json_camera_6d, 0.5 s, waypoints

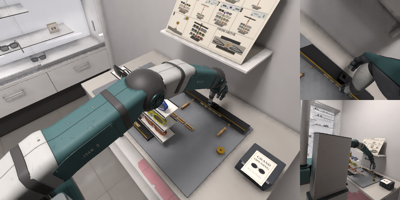R 316 0 853, 0 70 72, 77 -46 44, 58, tips 15 10 125, 21 83 126, 4 83 125. Base. Camera 712, -3 -70 -71
{"arm": {"position": [0.316, 0.000, 0.853], "rotation": [-0.634, -0.554, 0.540, 0.774, -0.456, 0.440], "gripper": 0.058, "thumb": [0.015, 0.010, 0.125], "index": [0.021, 0.083, 0.126], "middle": [0.004, 0.083, 0.125]}, "base": [0.000, 0.000, 0.000]}

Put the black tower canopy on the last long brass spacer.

{"arm": {"position": [0.320, 0.027, 0.880], "rotation": [-0.634, -0.553, 0.540, 0.773, -0.457, 0.440], "gripper": 0.058, "thumb": [0.016, 0.010, 0.125], "index": [0.021, 0.083, 0.126], "middle": [0.004, 0.083, 0.125]}, "base": [0.000, 0.000, 0.000]}
